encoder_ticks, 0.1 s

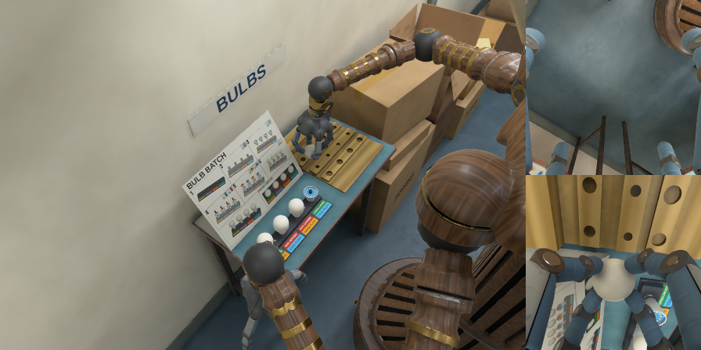R joints 35 74 -94 105 72 -83 -72, 654 -46 129, 6 11 -99, -79 61 2, 46, tips 0 -31 179, 31 0 179, 0 35 179, -34 1 179. L joints -66 -66 102 139 82 -116 111, 318 538 260, 0 0 -100, 0 -100 0, 195, tips 0 110 179, 110 0 179, 0 -110 179, -110 0 179. Torso joints 357. Base. Camera 52 723 1219, 48 -40 -78, -74 -66 -11
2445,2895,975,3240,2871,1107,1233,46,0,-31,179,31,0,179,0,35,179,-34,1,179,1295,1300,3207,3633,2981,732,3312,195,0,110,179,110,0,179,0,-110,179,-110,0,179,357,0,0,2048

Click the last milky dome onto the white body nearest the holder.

2404,2884,977,3273,2856,1090,1305,31,0,-7,166,-3,0,159,0,0,160,0,0,160,1295,1300,3207,3633,2981,732,3312,195,0,110,179,110,0,179,0,-110,179,-110,0,179,357,0,0,2048
